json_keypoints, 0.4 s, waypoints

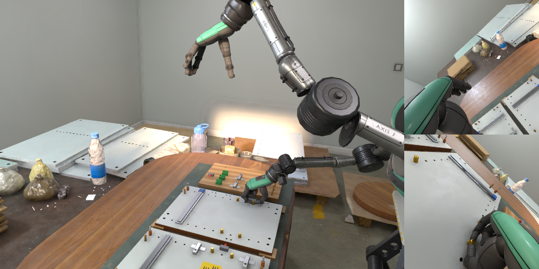R 523 -147 206, 6 2 -100, 96 27 6, 0, tips 17 35 105, 19 57 107, 7 44 65, -10 42 57, -22 41 52. L 597 142 768, 0 0 -100, -100 0 0, 96, tips 15 12 123, 21 -106 124, 4 -106 125, -13 -107 122, -28 -104 102. Base. Camera 247 919 884, 41 -85 -33, -90 -44 2
{"right": {"points": [515.8, -148.7, 325.7, 513.4, -149.3, 205.3, 532.9, -143.8, 206.6], "thumb": [17.3, 35.3, 104.9], "index": [18.7, 56.6, 106.9], "middle": [6.8, 44.4, 64.7], "ring": [-10.3, 42.4, 57.1], "little": [-21.7, 41.0, 52.1]}, "left": {"points": [597.6, 142.5, 887.8, 539.2, 142.4, 768.0, 655.2, 142.5, 767.6], "thumb": [15.1, 12.0, 123.1], "index": [21.1, -105.7, 124.2], "middle": [4.0, -106.2, 125.3], "ring": [-12.5, -106.9, 121.5], "little": [-28.1, -104.4, 102.2]}, "base": [0.0, 0.0, 0.000]}

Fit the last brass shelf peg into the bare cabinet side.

{"right": {"points": [516.0, -148.4, 325.3, 510.5, -150.2, 204.7, 536.2, -142.9, 206.4], "thumb": [16.3, 30.2, 104.4], "index": [17.8, 61.2, 106.1], "middle": [6.8, 44.5, 64.7], "ring": [-10.4, 42.6, 56.8], "little": [-21.3, 40.8, 52.7]}, "left": {"points": [597.9, 142.6, 887.6, 539.5, 142.4, 767.8, 655.5, 142.6, 767.4]}, "base": [0.1, 0.0, 0.000]}
